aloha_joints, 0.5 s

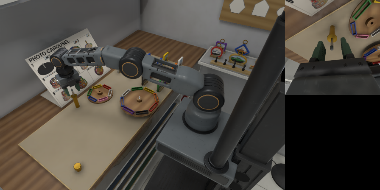R joints -16 68 34 1 78 34, 675 178 131, 0 1 -100, -30 -95 -1, 46. Torso joints 543. Base. Camera -9 590 770, 39 -61 -69, -85 -53 -1
[-0.279, 1.185, 0.592, 0.011, 1.365, 0.585, 0.49, 0.543, 0.000, 0.000, 0.000]

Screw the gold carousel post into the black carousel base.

[-0.279, 1.230, 0.617, 0.011, 1.295, 0.585, 0.22, 0.543, 0.000, 0.000, 0.000]
